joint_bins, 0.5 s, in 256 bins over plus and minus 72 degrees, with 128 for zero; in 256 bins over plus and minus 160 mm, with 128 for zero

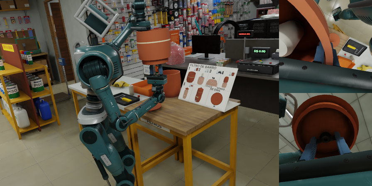R joints 12 -1 -37 95 6 76 -160, 360 -28 394, -1 1 100, 85 -52 1, 45. L joints 132 19 -82 97 -44 106 -41, 292 31 510, -5 3 -100, -78 63 6, 8. Torso joints 455. Base. Camera 288 -1309 643, -3 95 -31, 99 -1 -11

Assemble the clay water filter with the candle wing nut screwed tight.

129 128 128 131 128 124 128 81 128 128 128 128 128 128 128 0 128 128 128 128
